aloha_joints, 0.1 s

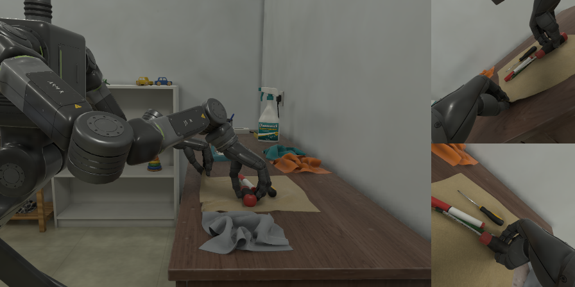R joints 57 32 -64 97 30 -75 57, 552 -126 824, 0 1 -100, 100 2 0, 28, tips 15 25 125, 21 68 126, 4 68 125, -13 65 122, -28 65 109. L joints 25 27 -54 122 -15 -81 59, 446 80 823, 34 -1 -94, -94 1 -35, 0, tips 15 -42 125, 21 -54 127, 3 -48 126, -13 -47 122, -27 -49 110. Torso joints 277. Base. Camera 429 -964 1108, 5 98 -18, 100 -4 1
[0.435, 0.463, -0.944, 2.136, -0.255, -1.416, 1.034, 0.00, 0.015, -0.042, 0.125, 0.021, -0.054, 0.127, 0.003, -0.048, 0.126, -0.013, -0.047, 0.122, -0.027, -0.049, 0.110, 0.989, 0.562, -1.121, 1.685, 0.522, -1.313, 0.992, 0.29, 0.015, 0.025, 0.125, 0.021, 0.068, 0.126, 0.004, 0.068, 0.125, -0.013, 0.065, 0.122, -0.028, 0.065, 0.109, 0.277, 0.000, 0.000, 0.000]

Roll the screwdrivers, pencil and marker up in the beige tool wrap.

[0.435, 0.464, -0.944, 2.136, -0.255, -1.415, 1.034, 0.00, 0.017, -0.064, 0.116, 0.020, -0.040, 0.120, 0.004, -0.041, 0.122, -0.013, -0.048, 0.122, -0.027, -0.049, 0.110, 0.991, 0.561, -1.122, 1.685, 0.521, -1.315, 0.990, 0.31, 0.015, 0.024, 0.125, 0.021, 0.070, 0.126, 0.004, 0.070, 0.125, -0.013, 0.067, 0.122, -0.028, 0.067, 0.109, 0.277, 0.000, 0.000, 0.000]
